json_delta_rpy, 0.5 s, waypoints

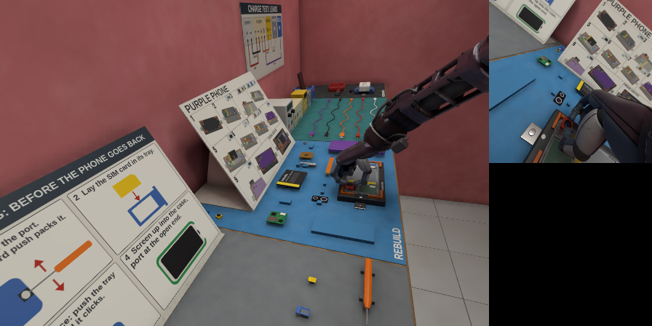R -46 -656 832, 5 7 -100, 76 -66 -1, 7, tips 14 25 91, 15 51 92, 5 37 54, -9 35 48, -18 34 43. Base. Camera 309 -186 1201, -19 -87 -45, -95 27 -12

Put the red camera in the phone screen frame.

{"arm": {"position": {"x": -4.3, "y": 0.1, "z": -1.4}, "rotation": {"roll": 0.3, "pitch": 0.1, "yaw": -0.5}, "grip": 0.00, "thumb": {"thumb_x": 0.1, "thumb_y": 3.7, "thumb_z": -1.8}, "index": {"index_x": 0.7, "index_y": -4.4, "index_z": -2.1}, "middle": {"middle_x": 0.0, "middle_y": 0.1, "middle_z": 0.0}, "ring": {"ring_x": -0.2, "ring_y": 0.2, "ring_z": -0.2}, "little": {"little_x": 0.4, "little_y": 0.0, "little_z": -0.1}}, "base": {"forward": -0.2, "left": -0.2, "turn_left": 0.0}}
